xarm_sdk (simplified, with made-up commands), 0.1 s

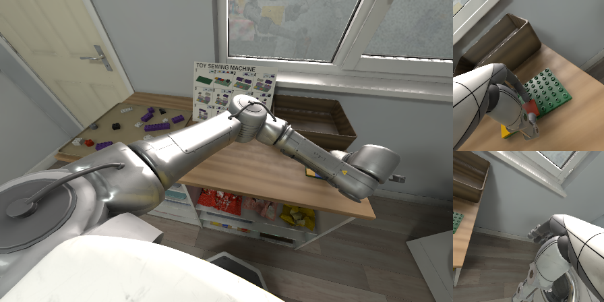R 463 -471 248, 0 0 -100, 97 -26 0, 104, tips 9 -10 133, 25 112 135, 7 113 135, -11 113 131. L 594 -213 27, 0 0 -100, -99 -14 0, 13, tips 16 -30 123, 18 -70 124, 7 -49 68, -11 -47 60. Base. Head 24 48. Camera 126 28 534, 61 27 -74, 41 -91 0
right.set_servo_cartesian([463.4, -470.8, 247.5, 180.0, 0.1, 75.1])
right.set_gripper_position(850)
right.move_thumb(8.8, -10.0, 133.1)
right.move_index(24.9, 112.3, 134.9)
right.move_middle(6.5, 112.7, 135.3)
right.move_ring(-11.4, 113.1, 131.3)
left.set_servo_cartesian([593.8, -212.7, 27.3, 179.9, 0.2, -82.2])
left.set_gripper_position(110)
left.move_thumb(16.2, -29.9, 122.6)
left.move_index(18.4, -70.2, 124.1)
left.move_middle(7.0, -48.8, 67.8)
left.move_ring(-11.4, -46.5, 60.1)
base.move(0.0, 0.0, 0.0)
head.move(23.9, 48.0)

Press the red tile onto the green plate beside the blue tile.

right.set_servo_cartesian([463.6, -470.8, 247.4, 179.9, 0.2, 75.1])
left.set_servo_cartesian([595.0, -211.1, 25.2, 180.0, -2.0, -80.2])
left.set_gripper_position(0)
left.move_thumb(17.2, -38.7, 120.6)
left.move_index(19.0, -61.5, 120.9)
left.move_ring(-11.4, -46.6, 60.1)
base.move(0.0, 0.2, 0.0)
